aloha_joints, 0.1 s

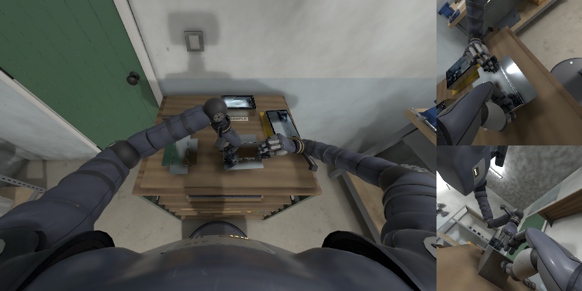R joints 49 50 -89 63 6 87 49, 448 -191 81, -6 90 -43, -3 42 90, 20, tips 15 30 124, 23 64 125, 6 65 125, -10 40 66, -21 39 59. L joints 55 14 -66 97 61 -90 -15, 439 -25 93, -3 34 -94, -6 94 34, 0, tips 15 -38 123, 21 -50 123, 4 -52 123, -10 -43 56, -22 -42 51. Torso joints 796. Base. Head 0 56. Camera 120 -1 615, 56 0 -83, 0 -100 0
[0.955, 0.246, -1.144, 1.701, 1.073, -1.567, -0.259, 0.00, 0.015, -0.038, 0.123, 0.021, -0.050, 0.123, 0.004, -0.052, 0.123, -0.010, -0.043, 0.056, -0.022, -0.042, 0.051, 0.854, 0.867, -1.546, 1.105, 0.100, 1.515, 0.863, 0.21, 0.015, 0.030, 0.124, 0.023, 0.064, 0.125, 0.006, 0.065, 0.125, -0.010, 0.040, 0.066, -0.021, 0.039, 0.059, 0.796, 0.000, 0.000, 0.000, 0.001, 0.977]

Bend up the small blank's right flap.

[0.968, 0.231, -1.165, 1.683, 1.059, -1.597, -0.249, 0.00, 0.021, -0.076, 0.102, 0.020, -0.038, 0.117, 0.005, -0.039, 0.115, -0.010, -0.043, 0.056, -0.021, -0.041, 0.052, 0.855, 0.865, -1.547, 1.103, 0.100, 1.514, 0.864, 0.21, 0.015, 0.030, 0.124, 0.023, 0.065, 0.125, 0.006, 0.065, 0.125, -0.010, 0.040, 0.067, -0.021, 0.039, 0.060, 0.796, 0.000, 0.000, 0.000, 0.003, 0.976]
